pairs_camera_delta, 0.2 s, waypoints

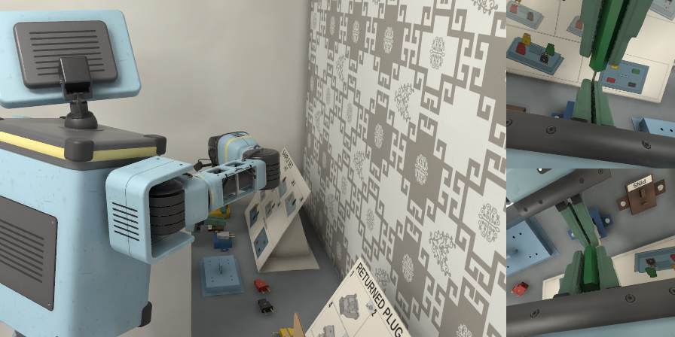R -98 125 1584, 0 94 34, 5 -34 94, 18. L -102 178 1602, 97 14 18, 12 35 -93, 2. Base. Camera 812, 1 -94 -35

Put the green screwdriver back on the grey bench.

R: position x=+0 y=-6 z=-2 rotation rx=+0.3 ry=-21.7 rz=-7.6 grip=-18 | L: position x=-1 y=-2 z=-1 rotation rx=+0.6 ry=+2.3 rz=-4.6 grip=+2 | base forward=+0 left=+0 turn_left=+0.0
